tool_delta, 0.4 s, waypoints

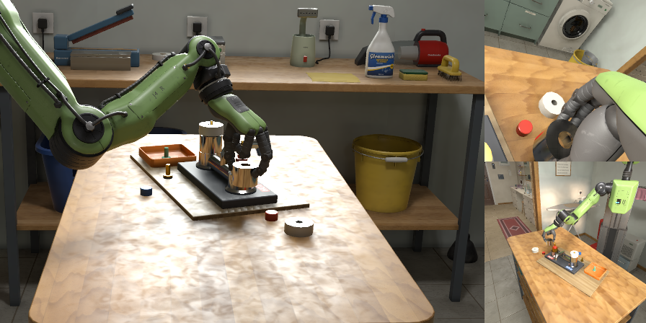R 22 441 1452, 0 100 0, 83 0 -55, 42, tips 16 18 124, 24 74 125, 7 75 125, -10 42 56. Base. Camera 547, 1 28 96, 100 -4 0

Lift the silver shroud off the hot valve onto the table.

R480515569500500502485t501517497i499491499m500492498r500500500 B500500500
